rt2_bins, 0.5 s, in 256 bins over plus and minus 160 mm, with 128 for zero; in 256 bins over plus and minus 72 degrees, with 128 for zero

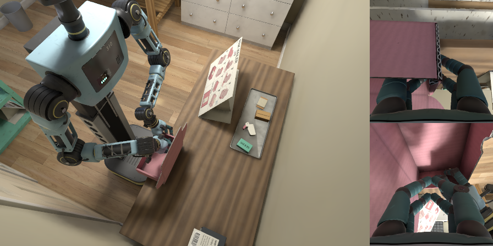R 362 -71 123, 9 47 -88, -99 14 -2, 0, tips 19 -6 131, 19 7 131, -19 5 131, -19 -7 131. L 338 -3 37, 51 2 -86, -3 100 1, 4, tips 19 12 129, 19 -8 127, -19 -9 128, -19 11 129. Base. Camera 609 -398 1113, -19 43 -89, 91 41 0

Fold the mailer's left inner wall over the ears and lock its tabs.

0 139 181 110 128 128 126 255 128 127 129 128 130 128 128 128 128 128 128 128 128 129 126 128 128 128 255 128 134 130 128 121 132 128 120 134 128 136 133 128 128 128
